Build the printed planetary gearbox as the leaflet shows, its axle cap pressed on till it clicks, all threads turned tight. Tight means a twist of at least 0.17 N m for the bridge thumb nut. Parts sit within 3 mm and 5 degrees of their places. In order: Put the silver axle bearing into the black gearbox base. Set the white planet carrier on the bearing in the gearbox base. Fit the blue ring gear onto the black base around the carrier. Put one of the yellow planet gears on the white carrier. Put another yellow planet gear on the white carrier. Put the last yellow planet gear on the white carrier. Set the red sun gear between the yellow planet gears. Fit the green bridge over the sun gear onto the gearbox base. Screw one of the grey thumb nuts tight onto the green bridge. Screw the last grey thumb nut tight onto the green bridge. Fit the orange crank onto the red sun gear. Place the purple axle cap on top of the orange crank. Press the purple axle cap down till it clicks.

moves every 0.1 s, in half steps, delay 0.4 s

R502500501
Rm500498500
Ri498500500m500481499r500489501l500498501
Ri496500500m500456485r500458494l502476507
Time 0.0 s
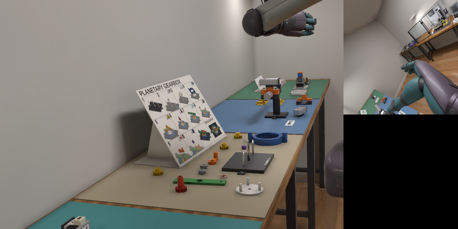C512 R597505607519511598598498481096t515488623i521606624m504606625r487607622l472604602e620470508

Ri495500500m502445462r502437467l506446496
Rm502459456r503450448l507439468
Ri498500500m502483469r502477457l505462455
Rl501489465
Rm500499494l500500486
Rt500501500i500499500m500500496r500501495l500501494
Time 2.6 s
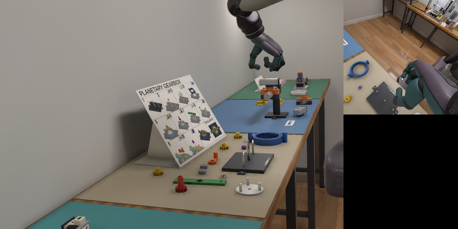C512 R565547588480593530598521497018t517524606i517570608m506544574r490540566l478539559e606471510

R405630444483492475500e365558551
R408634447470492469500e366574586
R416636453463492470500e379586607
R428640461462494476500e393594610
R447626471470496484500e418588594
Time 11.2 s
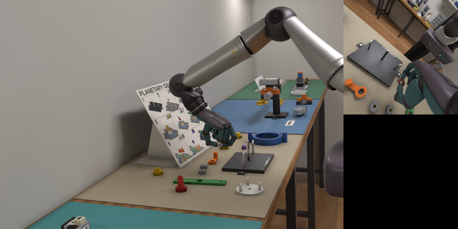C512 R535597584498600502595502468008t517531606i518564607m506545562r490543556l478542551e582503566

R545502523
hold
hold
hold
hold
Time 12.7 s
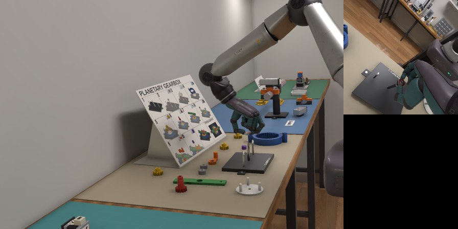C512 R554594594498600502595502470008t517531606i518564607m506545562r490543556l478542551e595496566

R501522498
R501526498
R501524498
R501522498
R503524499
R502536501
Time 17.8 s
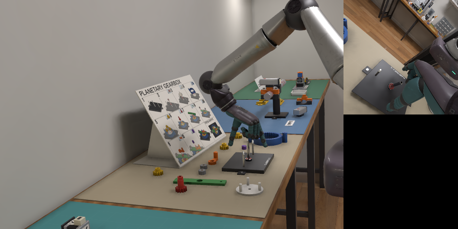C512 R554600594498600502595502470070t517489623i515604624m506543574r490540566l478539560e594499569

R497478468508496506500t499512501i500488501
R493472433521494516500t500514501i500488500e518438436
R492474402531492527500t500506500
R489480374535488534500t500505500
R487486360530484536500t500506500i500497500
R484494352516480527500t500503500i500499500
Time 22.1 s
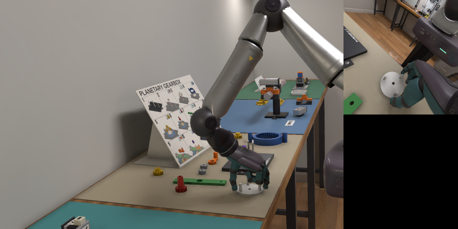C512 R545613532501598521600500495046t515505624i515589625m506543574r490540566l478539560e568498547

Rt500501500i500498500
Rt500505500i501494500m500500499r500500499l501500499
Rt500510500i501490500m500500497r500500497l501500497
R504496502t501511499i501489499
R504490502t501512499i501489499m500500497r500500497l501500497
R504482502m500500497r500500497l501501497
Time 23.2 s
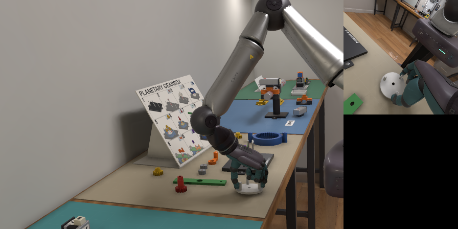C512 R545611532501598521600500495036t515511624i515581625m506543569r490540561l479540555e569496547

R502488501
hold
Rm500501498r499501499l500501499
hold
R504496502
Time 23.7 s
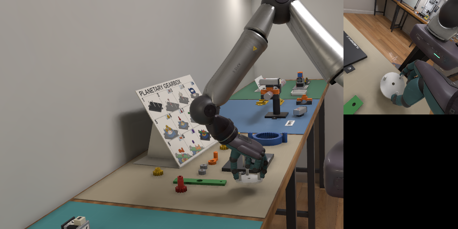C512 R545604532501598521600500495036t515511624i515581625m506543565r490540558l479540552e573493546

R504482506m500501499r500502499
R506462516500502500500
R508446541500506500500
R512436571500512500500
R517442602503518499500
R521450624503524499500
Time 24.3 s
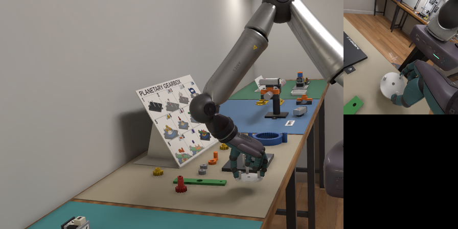C512 R545602533501598521600500495037t515511624i515581625m506545562r490543556l478541551e575491545

R521462637504528500500
R521472642504530500500
R522478644504530500500
R523484642504530500500
R522490640504528500500
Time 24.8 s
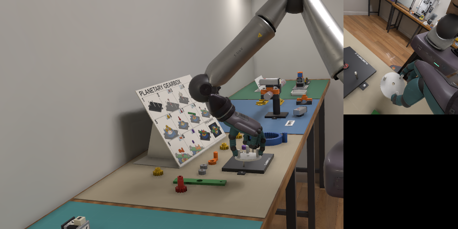C512 R548591552504598521598500483037t515511624i515581625m506545562r490543556l478541551e586487548

R521496633504524500500
R519504608504518500500
R515512579504512500500
R510512546
R505506522502504501500
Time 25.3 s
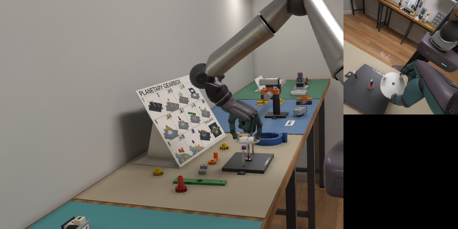C512 R552588580508597522593500463037t515511624i515581625m506545562r490543556l478541551e590490556

hold
hold
hold
hold
hold
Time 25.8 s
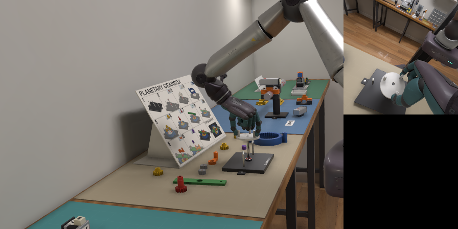C512 R553590591510597523591501457037t515511624i515581625m506545562r490543556l478541551e590493560

R502500496
R500500496
hold
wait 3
R502502501499498497500
R502506501500496496500
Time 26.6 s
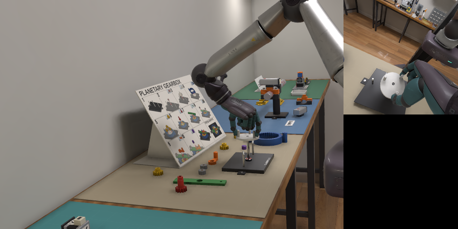C512 R553590591510597523590501457037t515511624i515581625m506545562r490543556l478541551e590493560

R502512501
R503516499
R503520499
R503524499
R503536499t502512499i500489499
R501550498
R501558498
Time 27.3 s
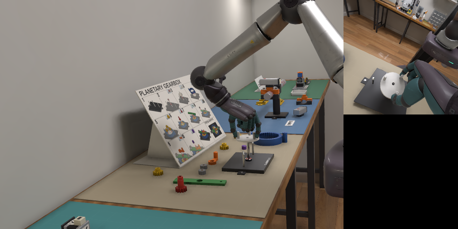C512 R553592591511597523591499459037t515511624i515581625m506545562r490543556l478541551e588495561

R503560499
R502550501500500500500
R503538499
R503524499t499511499
R503516499
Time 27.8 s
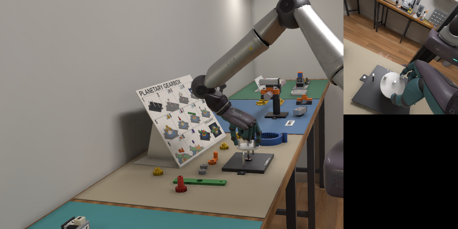C512 R553601591511597523591499459037t517511624i514581625m506545562r490543556l478541551e585499564

hold
hold
hold
Rt500509499i501492499
Rt500503500i500497500
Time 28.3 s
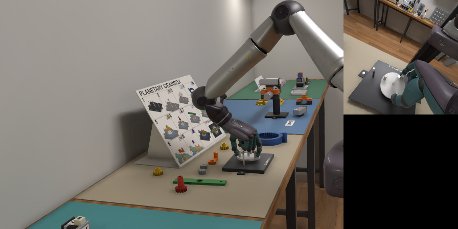C512 R553608591511597523591499459037t516511624i514581625m506545562r490543556l478541551e583502566

Rt500499500i500501500
Rt500497500i500503500
R501500498t500495500i500505500
Rt500494500i500507500m500499505r500499502l500500503
Rt500497500i501505500m500498507r500498506l500499503
Ri501502500m500499508r500499504l501498506
Rt500501500m500500506l500499504
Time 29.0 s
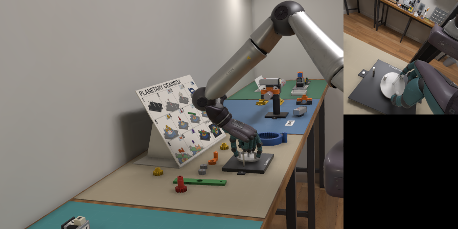C512 R553608591511597523591499459042t515508624i514584625m506545562r490543556l478541551e583502566

R502492501m500500505r500498503l500500503
R502482501r500498504l500500502
R502466501
R503456499r500500502
R501456498l501500501
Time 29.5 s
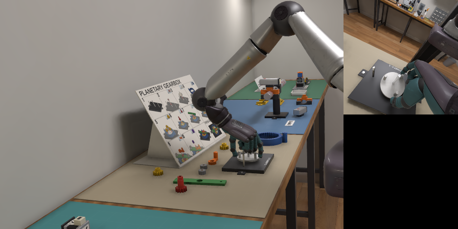C512 R553608591511597523591499459046t515505624i515589625m506544572r490541561l478540557e583502566

R501464498r500501501
R501476498r500501501
R503488499
hold
hold
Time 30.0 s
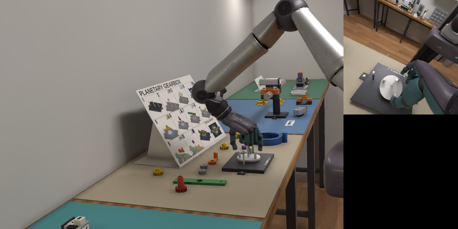C512 R553601591511597523591499459046t515505624i515589625m506543574r490540565l479540559e586498564

hold
Rt500499500i500502499m500500501
Rt500489500i501513497m499504512r500500506l500499501
Rt497474495i503525492m498527535r498507527l500500517
Rt498467488i505533486m498565538r496543547l497519540
Rt500471483i505528485m499578520r497575536l492561539
Rm500556500r500576512l490580510
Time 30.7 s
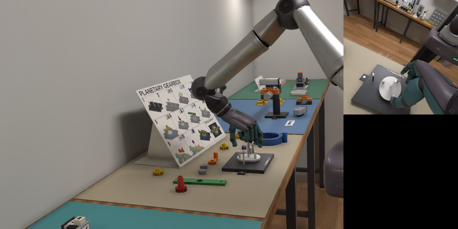C512 R553600591511597523591499459051t515502624i515592624m506544577r490540567l479539559e586498563

Rr499546494l491562487
Rt501498497m500510495l499527483
Rr499510494l501509491
R506494507499496502500t500507507i500488510m500491509r499499503l504496503
R514482522499486506500t500512510m500489510r500493506l502496504
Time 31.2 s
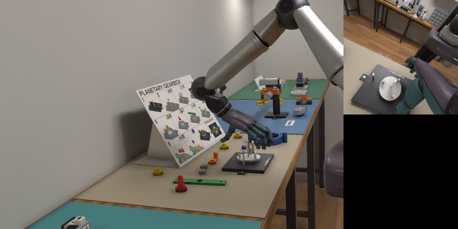C512 R553600591511597523591499459096t515465607i521629608m504625611r488621610l469615594e586498563

R526476545502472514500i500491506m500490508r500490508
R539476568505456522500t500504503i500498501m500499500l501497504
R548484583511442525500t500499499i500498501m500500499
R552490589520434520500t500495497m500499501
R550494589524430511500t500500499
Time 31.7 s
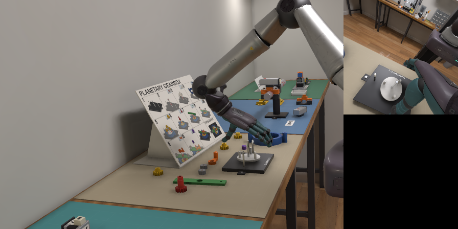C512 R555598594507597524594502465096t515474615i521618616m504619618r488620613l471618591e589496563

R546496587526428496500t500503501
R542498585523428484500t500504503
R540500586521430474500t500502501i500498501m500499500
R542502587520430470500t500500501i500501500m500500499
R542502587519432467500t500501501i500501500
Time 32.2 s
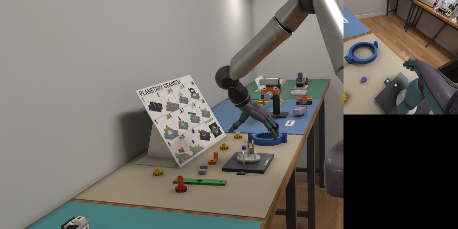C512 R563596612484593532599514509096t515474615i521616617m504618619r487618615l473613596e602487558

R542504585513432466500m500501500
R540504586504432467500
R539504588491434467500
R537504587477438468500l499501499e543514531
R538508590466440469500t500500499
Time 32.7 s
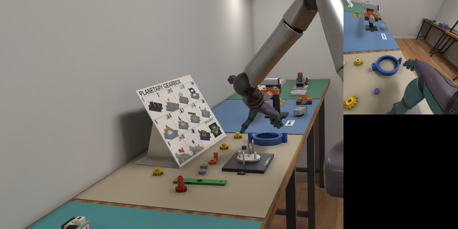C512 R571596630485592536583492555096t515477617i521617618m504618618r487618615l473613596e604487558

R538510590458444472500
R536516585460450477500
R530522573468458483500
R522524552478470490500
R515516529489482495500
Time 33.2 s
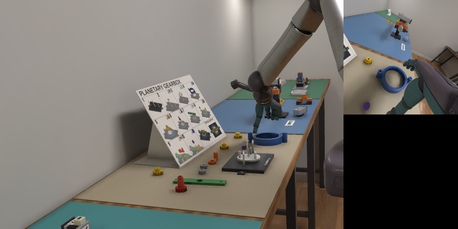C512 R578598647494599516550489586096t515477617i521617618m504618619r487618615l472612597e612490564

hold
hold
hold
hold
R499506497
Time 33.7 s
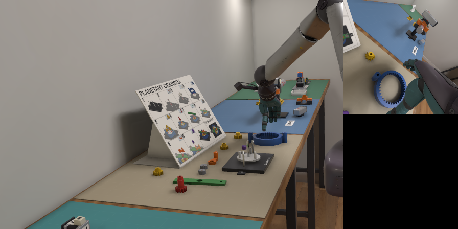C512 R583602657500600499531501595096t515477616i521617618m504618619r487618615l472612597e619497572

R499514497
R498528495
R498540495
R498550495
R499552497
R501542498
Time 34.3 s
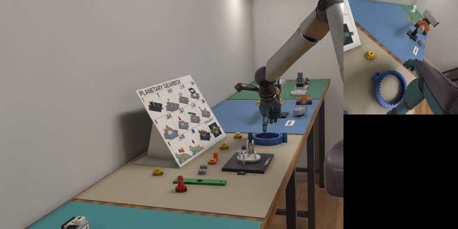C512 R583604657500600500530500595096t515477616i521617618m504618619r487618615l472612596e619498573

R499532497
hold
hold
hold
hold
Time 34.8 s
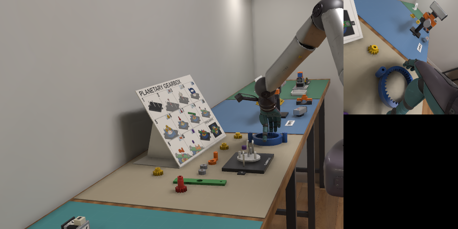C512 R582613656500600500530500595096t515477616i521617618m504618619r487618615l472613596e616502576

Rt500502502i500494504m500494504r500495503l500491506
Rt500504503l500489508
Ri500493504m500494504r500495503
Rt500503502i500496502m500494503r500496503l500496502
Rt500502501i500498501m500494503r500496503l500497501
Rt500504502i500499500m500494502r500495503l500501500
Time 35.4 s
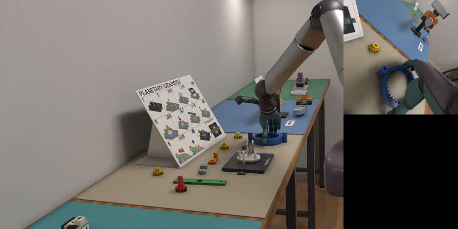C512 R582614656500600500530500595096t515478617i521614620m504615621r487615617l472607601e616503577

Rt500501500m500494501r500494502l500503499
Rt500504501i500496502m500499500r500493501l500502500
Rt500509503i500493503m500497501
Rt500514504i500491503m500496501
Rt500514504i500490503m500495501
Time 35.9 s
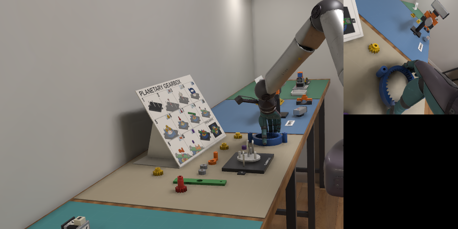C512 R582614656500600500530500595096t515482620i521611621m504607625r488608621l472601604e616503577

R501496498500498500500m500494500r500498500
R503488499t499512502r500497501
R503478499t498511502m500493501r500496501
R501466498
R501458498
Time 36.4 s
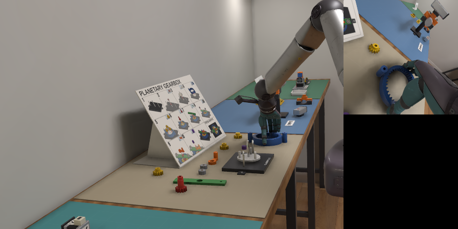C512 R582614656500600500530500595096t516485621i521610622m504608625r487604621l472602604e616503577

R499454497
R501464498
Rt496509502i499489504m501491501r501496501
hold
hold
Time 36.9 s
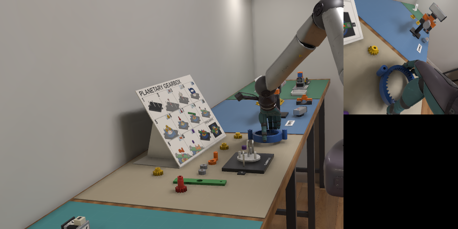C512 R582609656500600500530500596096t516486622i521610622m504609625r487604621l472602604e618500574

hold
R496478489500498500500t499511503i499491503m500493501
R491458476500492500500
R478438448502474501500
R467432419502456501500
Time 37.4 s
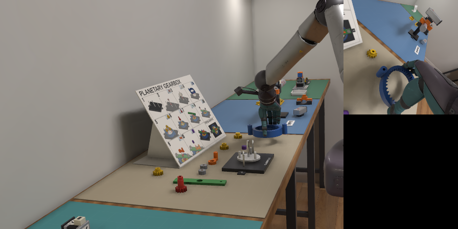C512 R582606656500600500530500596096t514484621i521610622m504607625r487603622l472602604e618499573

R458440400500440500500
R454452393500432500500
R453466395500428500500
R454474398499426502500
R455480401497426501500
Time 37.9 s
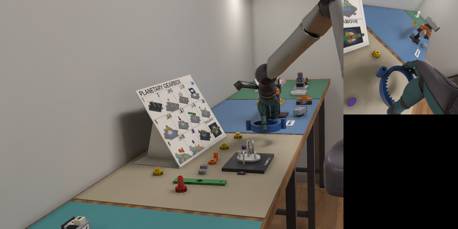C512 R579597648500600501515500599096t514484621i521610622m504607625r487603622l472602604e622489564

R459484402497426501500
R458486404497426501500
R458488404497426501500t499511502
R455490401497426503500
R454496398497426503500
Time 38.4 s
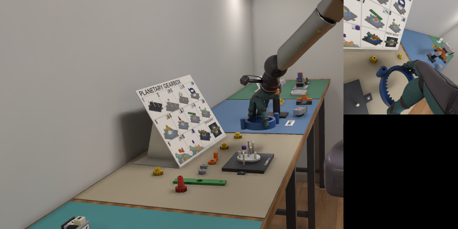C512 R569591628500600500466500594096t515484621i521610622m504608625r487603622l472602604e631483554

R451504394498428504500e599586552
R451516394499432502500t497508501i499489503m501491501e587602566
R460530414499448502500e556588561
R473538439499466502500e524562548
R486532467t496508501r501496501
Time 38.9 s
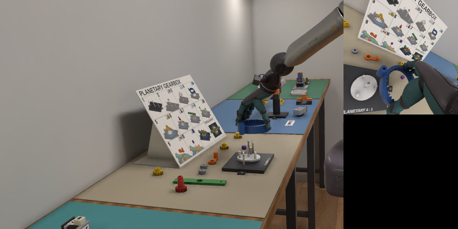C512 R561590608500600498424501565096t516486622i521611622m504608625r487604622l472602604e651492557

hold
R499506493498498499500
hold
hold
hold
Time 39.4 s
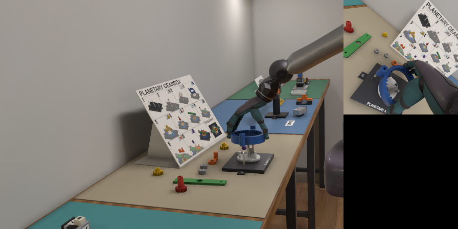C512 R554595594500600498408501540096t515486621i521609622m504608625r488604622l472602604e657503566

R501502498504500500500
R501504498509500500500
R501510498
R501514498
R501520498
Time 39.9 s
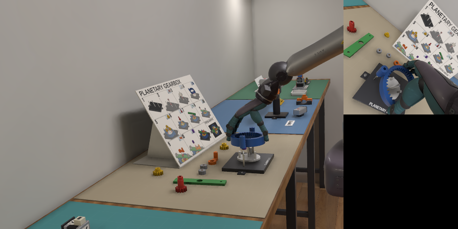C512 R554596594500600497408501539096t515486621i521609622m504608625r488604622l472602604e657504567

R501524498
R501536498
R501548498
R501552498
R501548498e463496514
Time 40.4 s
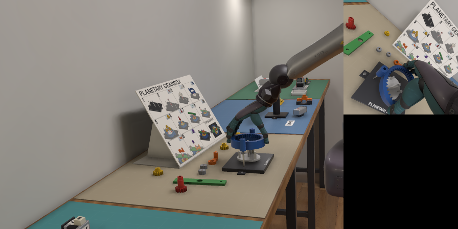C512 R554599594500600501408500539096t515486621i521609622m504608625r488604622l472602604e653501566

R501536498e469496510
R501526498t499508502i499492503e475496506
R501516498
hold
R501504498
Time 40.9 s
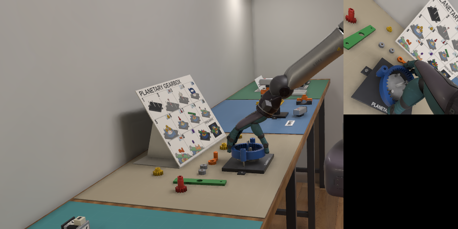C512 R554608594501600501408500539096t515486621i521609622m505608625r488604622l472602604e647501569

hold
hold
hold
Rt499506501i499493502m500494501r500497501
Rt500502501i500498501m500498501r500499500
